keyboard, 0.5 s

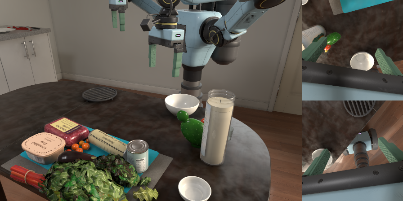R -148 129 1057, 0 100 0, -40 0 92, 110. L 39 207 678, -4 100 -3, -57 0 82, 110. Camera 483, 0 43 90, 100 0 0

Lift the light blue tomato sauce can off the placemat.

L> a46 f74 s80 k2 q13 j3
